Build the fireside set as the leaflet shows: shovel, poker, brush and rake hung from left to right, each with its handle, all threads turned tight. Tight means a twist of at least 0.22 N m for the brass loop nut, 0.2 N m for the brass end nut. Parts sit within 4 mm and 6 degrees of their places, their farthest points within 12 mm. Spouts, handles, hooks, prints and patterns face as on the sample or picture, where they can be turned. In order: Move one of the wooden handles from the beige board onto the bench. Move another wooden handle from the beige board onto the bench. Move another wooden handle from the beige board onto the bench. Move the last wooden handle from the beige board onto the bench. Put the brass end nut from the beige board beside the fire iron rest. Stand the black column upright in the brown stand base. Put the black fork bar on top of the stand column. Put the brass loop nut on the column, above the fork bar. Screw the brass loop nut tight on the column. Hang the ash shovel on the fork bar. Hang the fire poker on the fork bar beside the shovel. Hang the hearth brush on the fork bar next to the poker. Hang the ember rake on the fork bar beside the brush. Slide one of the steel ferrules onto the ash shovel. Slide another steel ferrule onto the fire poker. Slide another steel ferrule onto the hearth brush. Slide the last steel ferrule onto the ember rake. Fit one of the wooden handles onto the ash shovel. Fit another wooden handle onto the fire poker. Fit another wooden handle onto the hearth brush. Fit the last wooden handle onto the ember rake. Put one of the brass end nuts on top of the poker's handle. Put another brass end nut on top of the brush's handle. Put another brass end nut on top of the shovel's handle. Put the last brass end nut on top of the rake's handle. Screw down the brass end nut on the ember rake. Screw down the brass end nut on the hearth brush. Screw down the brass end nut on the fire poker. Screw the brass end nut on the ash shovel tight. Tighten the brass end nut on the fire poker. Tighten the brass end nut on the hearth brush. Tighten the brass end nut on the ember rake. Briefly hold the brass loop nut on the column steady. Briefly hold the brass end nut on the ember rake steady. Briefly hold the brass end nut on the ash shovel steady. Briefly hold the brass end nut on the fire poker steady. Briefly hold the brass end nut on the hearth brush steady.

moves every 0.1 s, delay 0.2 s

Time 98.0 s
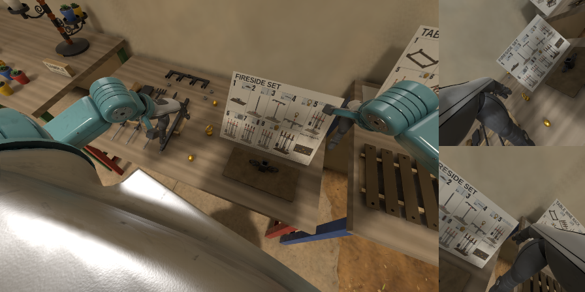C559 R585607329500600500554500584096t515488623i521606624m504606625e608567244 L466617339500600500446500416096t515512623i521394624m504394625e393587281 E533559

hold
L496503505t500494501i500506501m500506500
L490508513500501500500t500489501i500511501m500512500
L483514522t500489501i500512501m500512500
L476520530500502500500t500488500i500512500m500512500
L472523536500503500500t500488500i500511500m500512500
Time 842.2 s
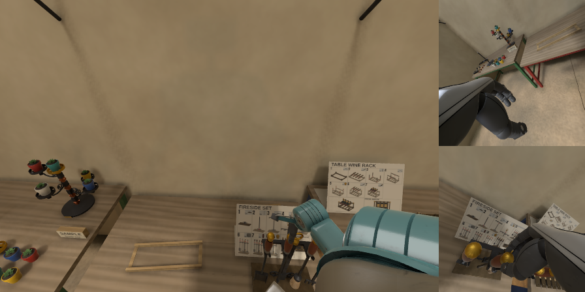C533 R567659348491598484545518587019t514528624i521562626m504561625e584611265 L408682180500600500565500424049t515485624i521421626m504421625e456580127 E459533

R498500500499502500500t505518495i499486495m500495499
R499500500499513500500t506528490i499480492m500492497
R500500500499525500500t506534486i499476490m500490496
R500500500500530500500t507538483i498474488m501489495e477512508
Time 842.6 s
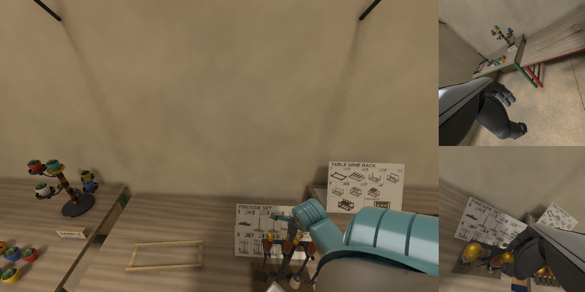C533 R566659348491598484548519586019t514528624i521562625m504561625e583611266 L408682180500600500565500424049t515485624i521421626m504421625e455580127 E459533

R500500500500532500500t507538482i494473487e483508511
R501500500500532500500t510535483i490473486e488505514
R501500499499532500500i494470485m501490495e489505515
R501500499499531500500t509531486i496471486m501492496
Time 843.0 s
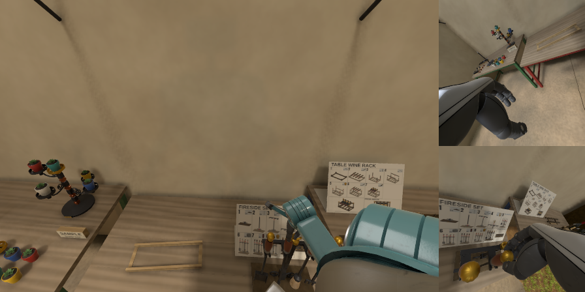C533 R567660349484598489580519557014t513532623i525564626m504559624e575616268 L408682180500600500565500424049t515485624i521421626m504421625e456580127 E459533

R500500499499531500500i497470486m501493497e487505516
R500500499500532500500t508534484i497469485m501492496
R501500499500532499500t508535483i496468484e481505515
R500500498499531500500
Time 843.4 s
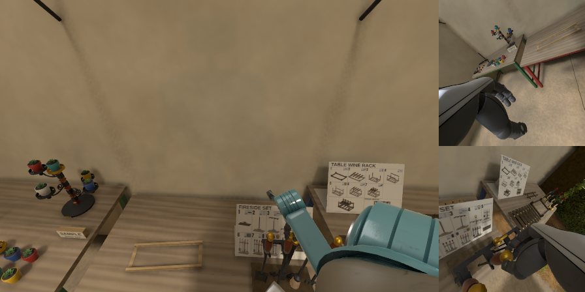C533 R567660348481598497597519516015t515531623i523564626m504558624e570618274 L408682180500600500565500424049t515485624i521421626m504421625e456580127 E459533

R500500499500529500500e463507513
R500500499500519500500e466506508
R499500499
hold
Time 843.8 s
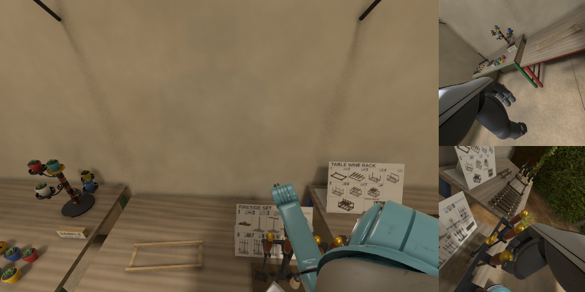C533 R567660348481598506594520473015t515531623i523564626m504558624e558620280 L408682180500600500565500424049t515485624i521421626m504421625e455580127 E459533

hold
Rt504519494i497483494m500496499
Rt500501500i500500501m500500501
Rt500499500i500501500m500501500
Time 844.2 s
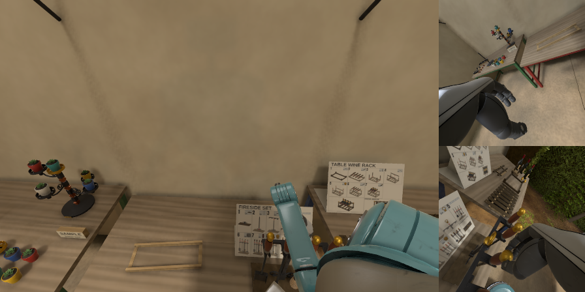C533 R567660348482598506594519471015t515531623i523564626m504558624e554621281 L408682180500600500565500424049t515485624i521421626m504421625e455580127 E459533

Rt500499499i501501499m500502499
Rt500498500i500501499m500502499
Rt500498500i500502500m500503500
Rt500492500i499507499m500511500
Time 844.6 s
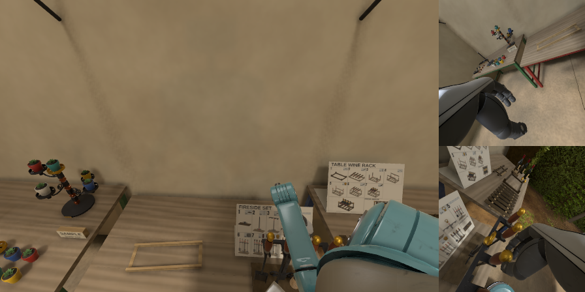C533 R567660348482598506594519471020t515529623i523567626m504560624e555621281 L408682180500600500565500424049t515485624i521421626m504421625e456580127 E459533

Rt500493500i499505499
Rt501495501i498503500m500508501
Rt501499501i499500500
Ri499499500
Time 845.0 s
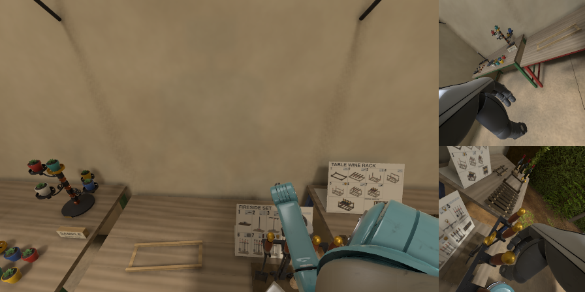C533 R567660348482598506594519471034t514522624i522573625m504570624e555621281 L408682180500600500565500424049t515485624i521421626m504421625e456580127 E459533

hold
hold
hold
hold
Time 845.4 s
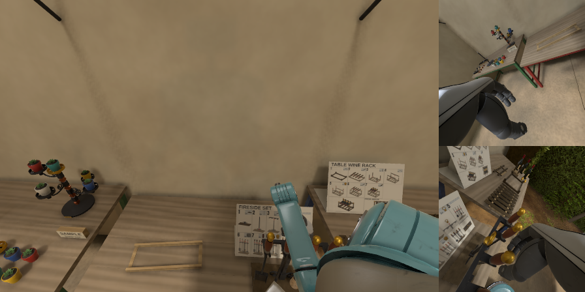C533 R567660348482598506594519471035t515522625i521572625m504572625e555621281 L408682180500600500565500424049t515485624i521421626m504421625e456580127 E459533

R502500500
hold
hold
hold
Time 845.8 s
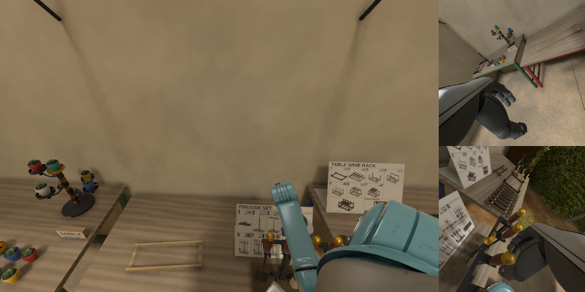C533 R567659348482598506594519471035t515522625i521572625m504572625e555621281 L408682180500600500565500424049t515485624i521421626m504421625e456580127 E459533

R500494502500477500500
R500487503500454500500
R500484502500445500500e547489479
R499484502500444500500e550484481
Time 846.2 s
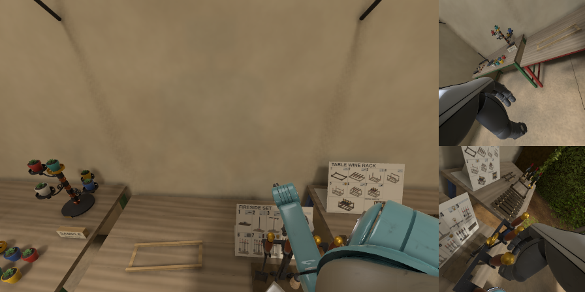C533 R568658349481598501598519492035t515522625i521572625m504572625e558621279 L408682180500600500565500424049t515485624i521421626m504421625e456580127 E459533

R498484502500444500500e550480483
R496485501500444501500e549476486
R495490501500444501500
R493495500500444501500
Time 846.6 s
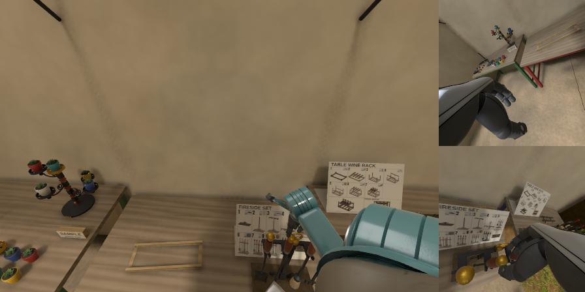C533 R567651349487598487573518566035t515522625i521572625m504572625e577615272 L408682180500600500565500424049t515485624i521421626m504421625e455580127 E459533

R491498500500444501500
R489499500500444501500
R488499500500444501500
R488499499500444501500
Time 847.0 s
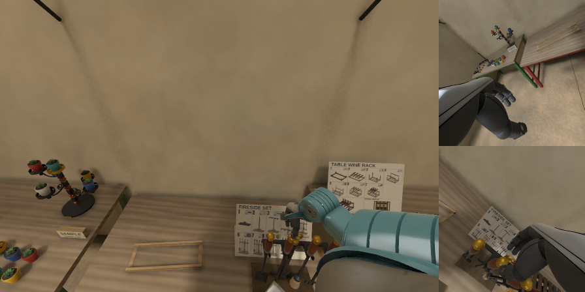C533 R564649348501598481501519598035t515522625i521572625m504572625e596602269 L408682180500600500565500424049t515485624i521421626m504421625e455580127 E459533

R487499499500444501500
R486499499500445501500
R486499499500445501500
R487499499500444501500
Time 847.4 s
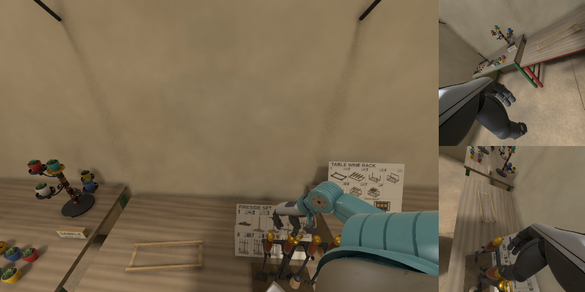C533 R559649348515598487428520567035t515522625i521572625m504572625e609586279 L408682180500600500565500424049t515485624i521421626m504421625e455580127 E459533

R488499499500444500500
R488499499500444500500
R489499499500444500500
R491499499500444501500
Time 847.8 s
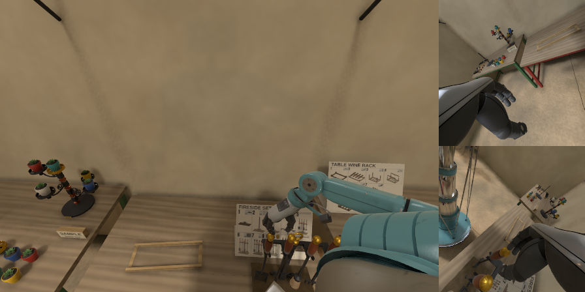C533 R554649348520598502402520494035t515522625i521572625m504572625e611576297 L408682180500600500565500424049t515485624i521421626m504421625e455580127 E459533

R493499500500444501500e480490538
R495499500500444500500e479497531
R498499500500444500500e479507522
R499499500500447500500
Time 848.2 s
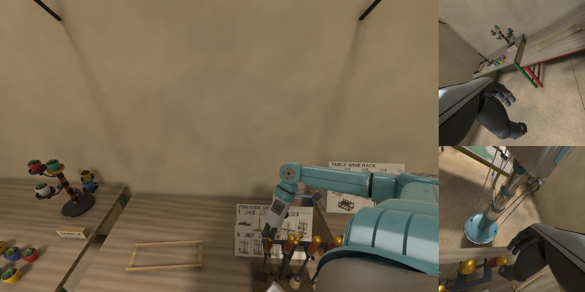C533 R550648348512598515438519424035t515522625i521572625m504572625e604570314 L408682180500600500565500424049t515485624i521421626m504421625e456580127 E459533

R499500500500467500500
R499500500500488500500
hold
R500500500500500500500
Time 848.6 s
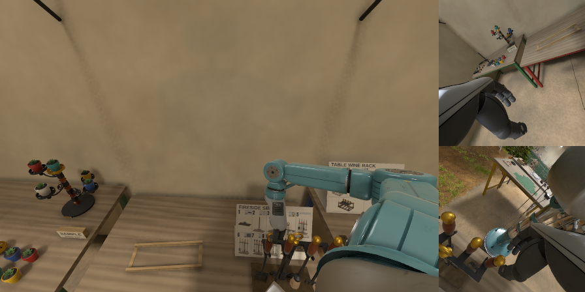C533 R549648348501598519492519402035t515522625i521572625m504572625e597573321 L408683180500600500565500424049t515485624i521421626m504421625e456581127 E459533

R500501501
R500506501500497500500
R499512500500493500500
R499517499500492500500
R499519500500493500500
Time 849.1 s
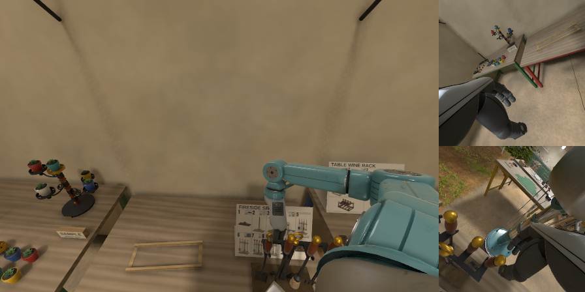C533 R549649348501598519495519402035t515522625i521572625m504572625e596574321 L408683180500600500565500424049t515485624i521421626m504421625e455580127 E459533

R500518500500495500500
R500516500t500503500i500497500m500497500
R500509500t500506500i500495500m500495500
R500503500i500495500m500495500
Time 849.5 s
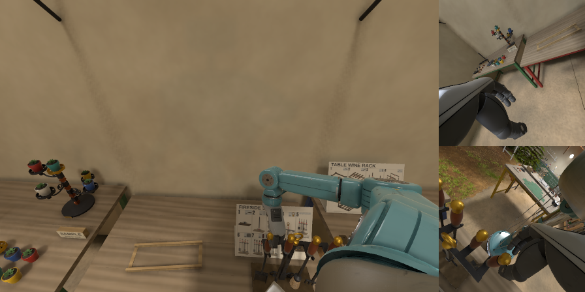C533 R549657348499598519505519402035t515522625i521572625m504572625e593580320 L408683180500600500565500424049t515485624i521421626m504421625e455580127 E459533

R500500500t500505500i500495500m500495500
Rt500505500i500495500m500495500
Rt499500500i500495500m500494500
Rt500499500i500499500m500494500
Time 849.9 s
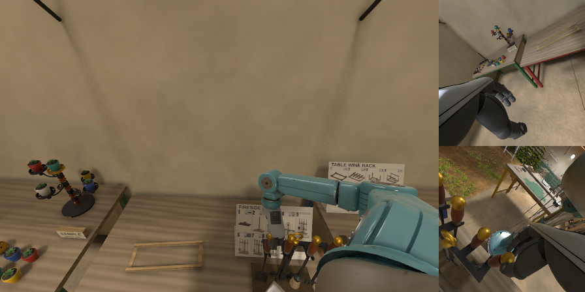C533 R549659348499598519505519402024t515527625i521566625m504566626e592582320 L408683180500600500565500424049t515485624i521421626m504421625e455580127 E459533

Rt500505499i500498499m500499499
Rt501512497i500496498
Rt501513497i500494499m500499499
R500500500500504500500i500494498
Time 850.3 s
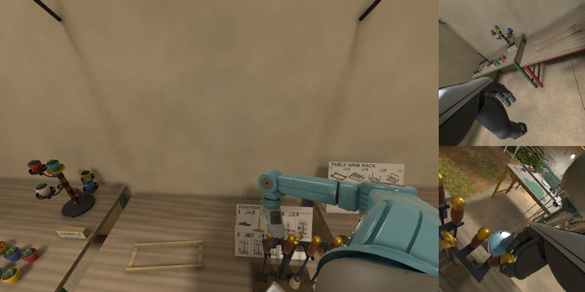C533 R549659348499598519505519402022t515526625i521564625m504562626e592582320 L408683180500600500565500424049t515485624i521421626m504421625e455580127 E459533

R499500499500522500500i499493498m501496498
R498500499500542500500
R498500500500552500500
R498500500500554500500i500493498
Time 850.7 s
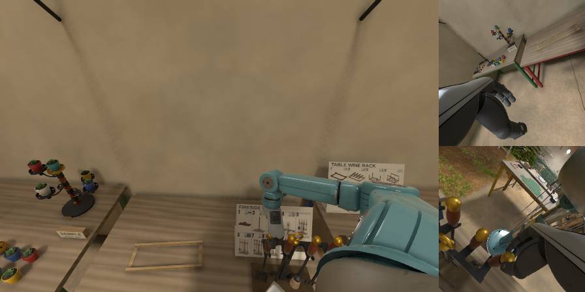C533 R549659348501598519492519402020t515529624i521564625m504563626e593581319 L408683180500600500565500424049t515485624i521421626m504421625e456580127 E459533

R497500500500554500500t502512497i500492498
R497500501500554500500t502514496i499491497m500495498e518498477
R498500501500554500500
R498500501500554500500
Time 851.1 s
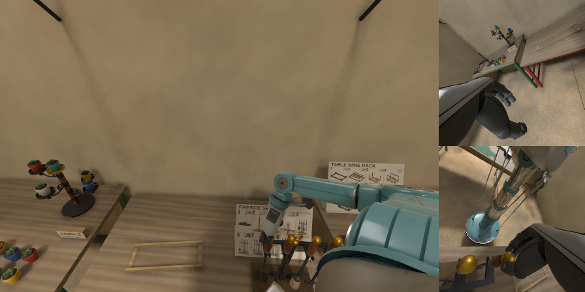C533 R548659348515598513426520436020t515529624i522564625m504563625e600578313 L408682180500600500565500424049t515485624i521421626m504421625e455580127 E459533

R498500502500554501500i500492498m500496499
R498500502500554501500e508514467
R499500502500554500500
R499500502500554500500e493533460
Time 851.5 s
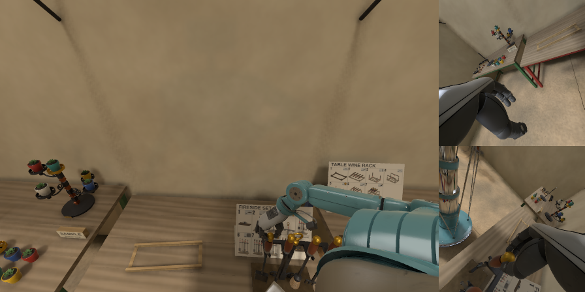C533 R548659348519598499402519508019t515529624i521563625m504563625e607579302 L408682180500600500565500424049t515485624i521421626m504421625e455580127 E459533

R500500502500554500500
R500500503500554500500
R500500503500554500500
R500500502500554500500
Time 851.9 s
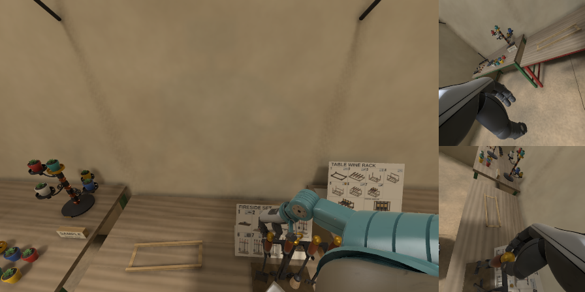C533 R548659349512598485436519575019t515529624i522563625m504563625e604591286 L408682180500600500565500424049t515485624i521421626m504421625e456580127 E459533

R501500501500555499500
R501500500500555499500t504513496i499491497m500495498
R500501500499554500500
R500501499499554500500e447523502
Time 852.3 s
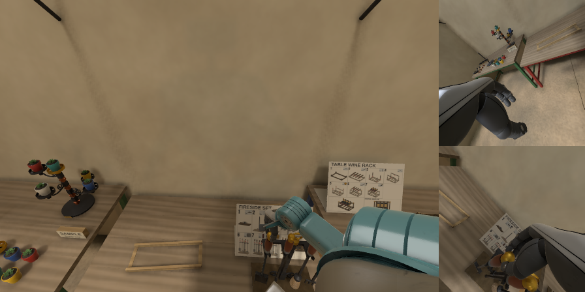C533 R548659349498598481508519598019t515529624i522564625m504563625e589608274 L408682180500600500565500424049t515485624i521421626m504421625e456580127 E459533

R500500499499554499500e460515513
R500500498499554499500e470509521
R500500499499554500500
R500500499499554500500
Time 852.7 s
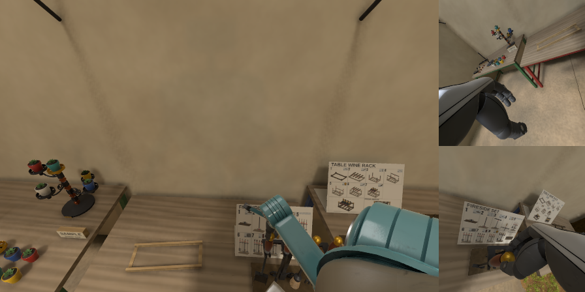C533 R549659349485598488576519563019t516529624i522563625m504563625e569618274 L408682180500600500565500424049t515485624i521421626m504421625e456580127 E459533

R500499499500554500500e426506513
R499500498500550500500e415499513
R497501497498532500500t501514497i499492498m501496499
Re478497506
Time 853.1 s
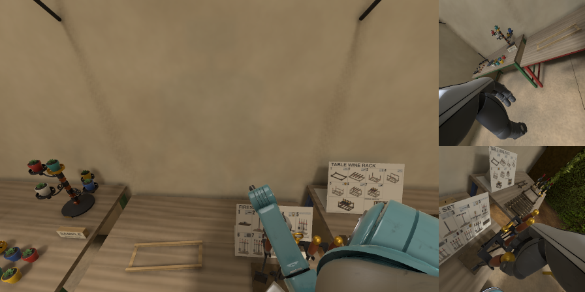C533 R549659350481598503598520490019t516529624i522563625m504563625e548621281 L408682180500600500565500424049t515485624i521421626m504421625e455580127 E459533

R499500500t500512497i499493498m501497499
Rt501509498i499494499
hold
Rt501507498i500495499m500497499
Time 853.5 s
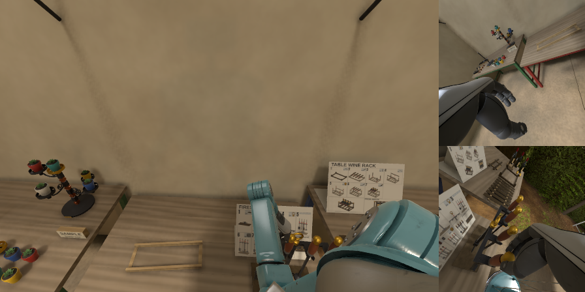C533 R549659349482598507591519463019t516529625i521563625m504563625e533620283 L408682180500600500565500424049t515485624i521421626m504421625e455580127 E459533

Rt500503499i500498499m500499499
Rt500499500i500500499m500501500
Rt500499500i500501500
Rt500498500i500502500m500502500
Rt500498500i500503500m500503500
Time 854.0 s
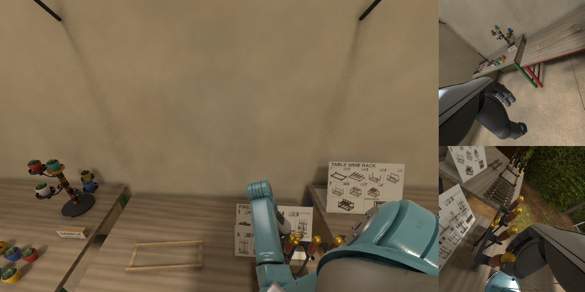C533 R549659349482598507591519463022t516527625i521564625m504564625e533620283 L408682180500600500565500424049t515485624i521421626m504421625e455580127 E459533

Rt500495500i500506500m500507500
Rt500495500i500506500
hold
Rt499499500
R500499500500497500500
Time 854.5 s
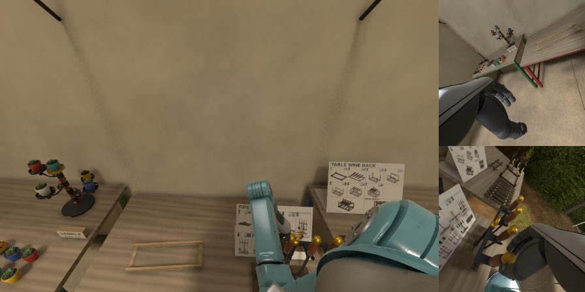C533 R549659349482598507591519463032t516523625i521570625m504571626e533620283 L408682180500600500565500424049t515485624i521421626m504421625e456580127 E459533

R500496501501478500500e528504491
R500493502501458500500e552505485
R500495501500448500500e556502482
R499499501499446500500e551498482
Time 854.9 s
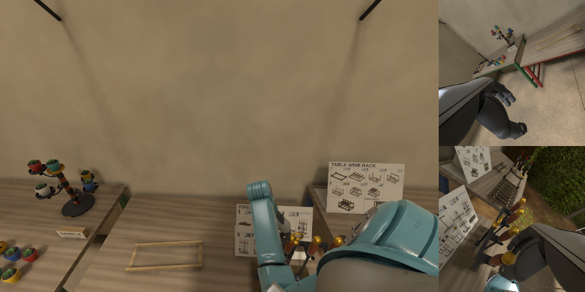C533 R549658349481598505595519475035t515522625i521572625m504572626e538621282 L408682180500600500565500424049t515485624i521421626m504421625e456580127 E459533

R498500502500445500500e560491487
R497500501500445501500
R497500500500445501500
R498500500500446501500
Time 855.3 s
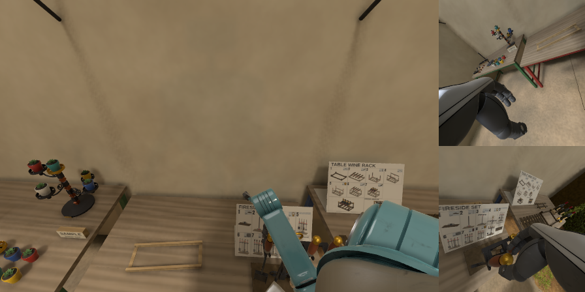C533 R548657350484598491586518548035t515522625i521572625m504572626e561620275 L408682180500600500565500424049t515485624i521421626m504421625e456580127 E459533

R498500500500446500500
R497500500500446500500
R498500499500446501500
R499500499500446501500
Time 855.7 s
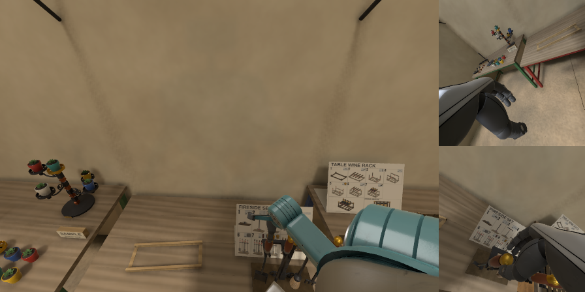C533 R548657349496598481526519595035t515522625i521572625m504572626e583612273 L408682180500600500565500424049t515485624i521421626m504421625e455580127 E459533

R499499498500445501500
R499499498500445501500
R499500499500446501500
R500500499500446501500e513460543
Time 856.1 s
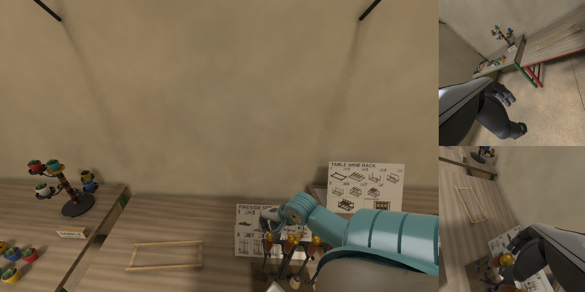C533 R547657349510598484451519585035t515522625i521572625m504572626e601596282 L408682180500600500565500424049t515485624i521421626m504421625e455580127 E459533

R501499499500446500500
R501499498500446500500e496478537
R501500499500446500500
R501500499499446501500
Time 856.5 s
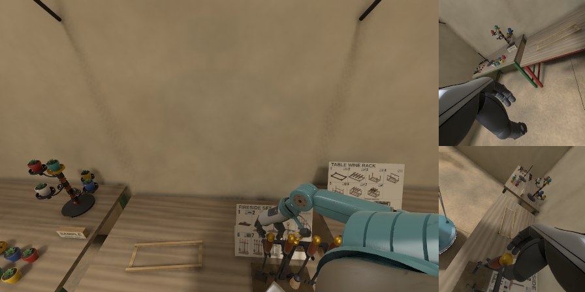C533 R548657348519598496405519524035t515522625i521572625m504572626e608580299 L408682180500600500565500424049t515485624i521421626m504421625e455580127 E459533

R501499499499446500500
R502499499500446500500
R503500499500446500500
R503501499500446500500
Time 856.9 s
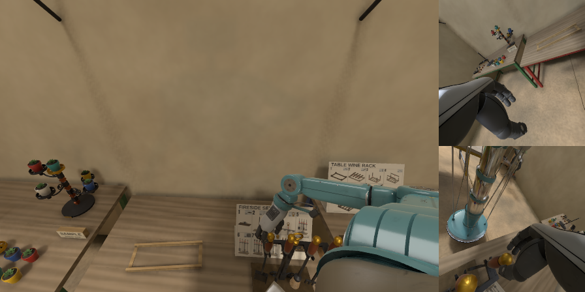C533 R548657348516598510416519449035t515522625i521572625m504572626e603576312 L408682180500600500565500424049t515485624i521421626m504421625e455580127 E459533

R502504500500446500500
R502507501500450500500t500504500i500497500m500497500
R500505501500468500500t500506500i500495500m500494500
R500502500500488500500t500506500i500495500
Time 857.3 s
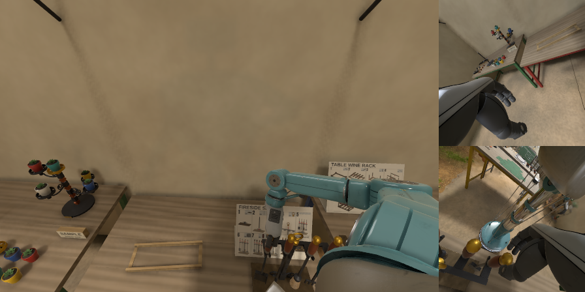C533 R549658348504598519477519405035t515522625i521572625m504572626e595579319 L408682180500600500565500424049t515485624i521421626m504421625e455580127 E459533

Rt500506500i500495500m500494500
R500500500t500502500i500495500m500494500
Rt500500499i500495500m500494500
Rt500504499i500499500m500499499
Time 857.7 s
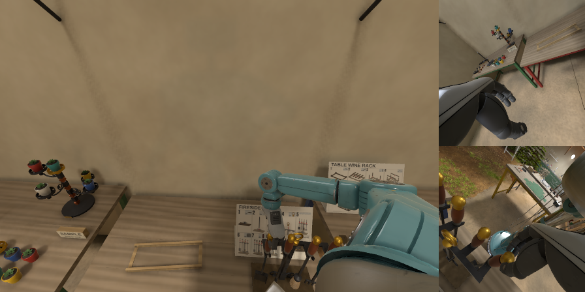C533 R549659348499598519505519402023t515528625i521566625m504566626e592581321 L408682180500600500565500424049t515485624i521421626m504421625e455580127 E459533

Rt501510498i499497499m500499499
Rt501516496i499495498m500498498
Ri499492497m500496498
R500500500500504500500t501514496i500491497m500494498
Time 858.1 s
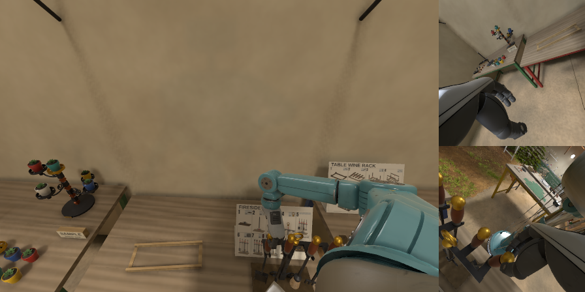C533 R549659348499598519505519402021t515528625i521565626m504564626e592581321 L408682180500600500565500424049t515485624i521421626m504421625e455580127 E459533

R499500499500522500500
R498500499500542500500
R498500499500552500500
R498500500500554500500e518494484
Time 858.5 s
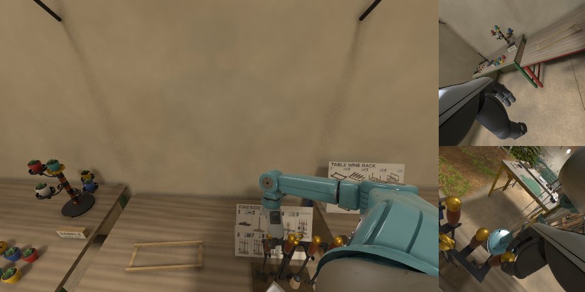C533 R549659348502598519492519402019t514530624i522564625m504563625e593581320 L408682180500600500565500424049t515485624i521421626m504421625e456580127 E459533

R497500500500554500500
R497500500500554501500
R498500501500553500500
R498500502500553500500
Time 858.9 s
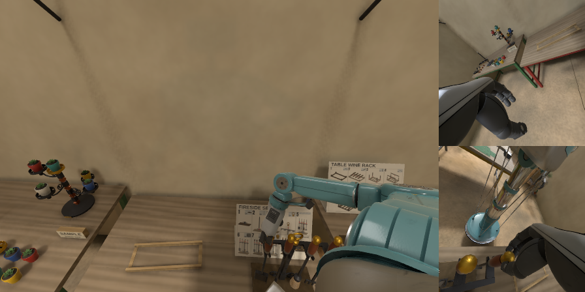C533 R548659348515598513426520436019t514530624i522564625m504563625e600578314 L408682180500600500565500424049t515485624i521421626m504421625e455580127 E459533

R498500502500554500500e513505472
R498500502500554501500
R499500502500554501500e504523462
R499500502500554500500
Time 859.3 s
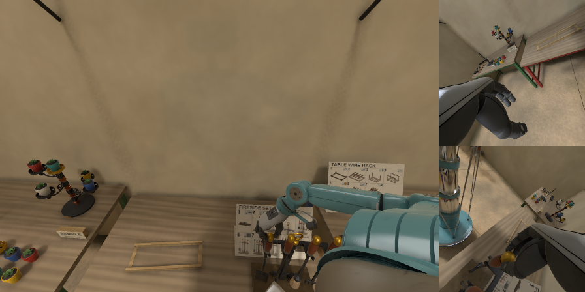C533 R548659348520598499402520507019t514530624i522564625m504563625e607577304 L408682180500600500565500424049t515485624i521421626m504421625e455580127 E459533

R499500503500555500500
R499500503500555500500e475547458
R500500502500554500500
R500500502500554499500
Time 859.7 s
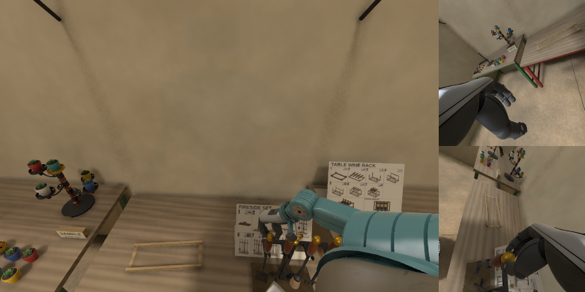C533 R548659349512598485436519574019t514530624i522564625m504563625e606589288 L408682180500600500565500424049t515485624i521421626m504421625e455580127 E459533

R501500502500555499500
R501500501500555499500t503514496
R501500500500554499500
R500500500500554499500
